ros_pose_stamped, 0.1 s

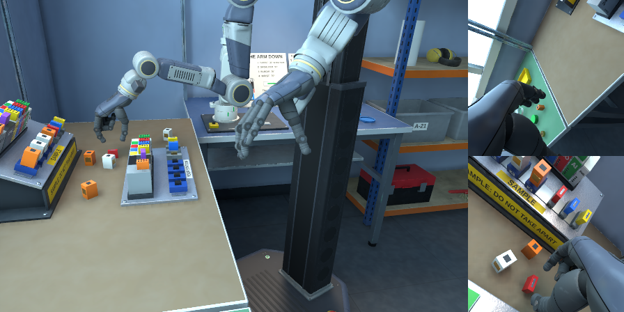R 479 -286 865, -1 0 -100, 95 -32 -1, 23, tips 15 20 124, 15 74 125, 6 43 74, -10 40 66, -21 39 59. L 341 279 1004, 15 36 -92, -92 38 0, 96, tips 15 12 123, 21 -106 124, 4 -106 125, -13 -107 122, -28 -104 102. Base. Camera 727 716 1244, -52 -75 -40, -83 56 3
right_pose: {position: {x: 0.4787, y: -0.2856, z: 0.8652}, orientation: {x: -0.813, y: -0.583, z: 0.004, w: 0.002}}
right_gripper: {position: 0.0233}
right_thumb: {thumb_x: 0.0149, thumb_y: 0.0200, thumb_z: 0.1242}
right_index: {index_x: 0.0151, index_y: 0.0736, index_z: 0.1248}
right_middle: {middle_x: 0.0063, middle_y: 0.0430, middle_z: 0.0737}
right_ring: {ring_x: -0.0100, ring_y: 0.0403, ring_z: 0.0661}
right_little: {little_x: -0.0214, little_y: 0.0389, little_z: 0.0593}
left_pose: {position: {x: 0.3415, y: 0.2795, z: 1.0036}, orientation: {x: -0.544, y: 0.815, z: 0.110, w: 0.166}}
left_gripper: {position: 0.0960}
left_thumb: {thumb_x: 0.0150, thumb_y: 0.0120, thumb_z: 0.1231}
left_index: {index_x: 0.0211, index_y: -0.1057, index_z: 0.1242}
left_middle: {middle_x: 0.0040, middle_y: -0.1062, middle_z: 0.1253}
left_ring: {ring_x: -0.0125, ring_y: -0.1069, ring_z: 0.1215}
left_little: {little_x: -0.0281, little_y: -0.1044, little_z: 0.1022}
base: {forward: 0.0000, left: 0.0000, turn_left: 0.000}

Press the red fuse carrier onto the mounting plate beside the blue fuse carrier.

right_pose: {position: {x: 0.4822, y: -0.2878, z: 0.8504}, orientation: {x: -0.813, y: -0.583, z: 0.001, w: 0.001}}
right_gripper: {position: 0.0237}
right_thumb: {thumb_x: 0.0148, thumb_y: 0.0201, thumb_z: 0.1242}
right_index: {index_x: 0.0151, index_y: 0.0735, index_z: 0.1248}
right_middle: {middle_x: 0.0063, middle_y: 0.0437, middle_z: 0.0729}
right_ring: {ring_x: -0.0100, ring_y: 0.0402, ring_z: 0.0653}
right_little: {little_x: -0.0211, little_y: 0.0389, little_z: 0.0595}
left_pose: {position: {x: 0.3414, y: 0.2798, z: 1.0033}, orientation: {x: -0.544, y: 0.815, z: 0.110, w: 0.166}}
